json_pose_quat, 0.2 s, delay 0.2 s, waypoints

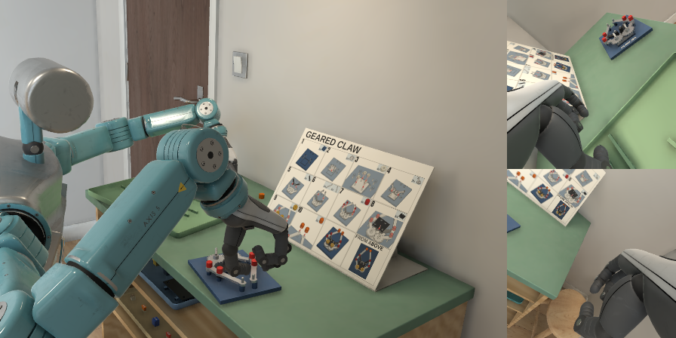R 490 -392 208, 0 0 -100, 99 15 0, 8, tips 18 30 107, 18 63 108, 6 43 74. L 627 320 91, -1 -1 -100, -39 92 -1, 32, tips 16 -15 108, 15 -79 109, 6 -44 74. Base. Camera 272 -1008 574, 30 90 -30, 95 -30 5
{"right": {"position": [0.490, -0.392, 0.208], "rotation": [0.002, 0.653, 0.758, 0.002], "gripper": 0.008, "thumb": [0.018, 0.030, 0.107], "index": [0.018, 0.063, 0.108], "middle": [0.006, 0.043, 0.074]}, "left": {"position": [0.627, 0.320, 0.091], "rotation": [0.003, 0.197, -0.980, 0.004], "gripper": 0.032, "thumb": [0.016, -0.015, 0.108], "index": [0.015, -0.079, 0.109], "middle": [0.006, -0.044, 0.074]}, "base": [0.000, 0.000, 0.000]}

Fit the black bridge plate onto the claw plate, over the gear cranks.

{"right": {"position": [0.490, -0.392, 0.207], "rotation": [0.002, 0.653, 0.758, 0.000], "gripper": 0.009, "middle": [0.006, 0.043, 0.073]}, "left": {"position": [0.652, 0.411, 0.073], "rotation": [0.000, 0.297, -0.955, 0.002], "thumb": [0.015, -0.015, 0.108]}}
